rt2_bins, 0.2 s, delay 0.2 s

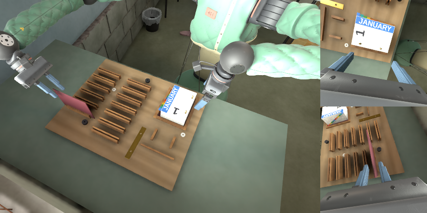R 964 -282 971, -11 60 -79, 98 18 0, 29. L 660 173 979, 5 -23 -97, -98 -19 0, 110. Base. Camera 1087 260 1530, -45 -29 -85, -57 82 2

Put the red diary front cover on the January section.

0 128 128 128 128 128 128 188 128 128 128 128 128 128 0 128 128 128
